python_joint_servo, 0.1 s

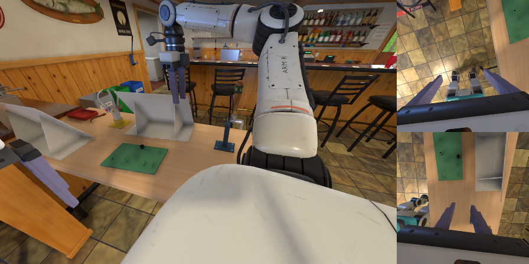R joints -10 126 12 76 125 -98 -7, 391 -529 1202, -1 0 -100, 4 -100 0, 48. L joints 118 8 -88 90 118 -96 84, 372 -32 1157, 0 0 -100, 0 -100 0, 128. Torso joints 407. Base. Head -66 34. Camera 106 -81 1394, 34 -75 -57, -91 -41 0
right.servo_j([-0.167, 2.195, 0.201, 1.333, 2.176, -1.714, -0.118])
right.gripper.move(0.048)
left.servo_j([2.055, 0.132, -1.529, 1.567, 2.053, -1.671, 1.471])
left.gripper.move(0.128)
torso.move(0.407)
base.move(0.000, 0.000, 0.000)
head.move(-1.150, 0.602)

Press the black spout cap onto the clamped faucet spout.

right.servo_j([-0.150, 2.157, 0.199, 1.386, 2.150, -1.637, -0.090])
left.servo_j([2.055, 0.130, -1.529, 1.565, 2.053, -1.671, 1.470])
head.move(-1.149, 0.601)
